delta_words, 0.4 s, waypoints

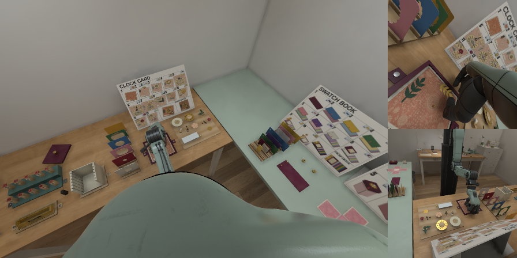R -204 819 486, 23 96 14, -52 0 85, 20, tips 22 29 129, 22 84 130, 8 52 90, -13 48 79. Base. Camera 832, 0 83 56, 100 0 0

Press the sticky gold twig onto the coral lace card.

R left 6 up 3 away 2 ccw 1 tipleft 4 close 1t500501500i500499500m500500500r500500500 B501500500
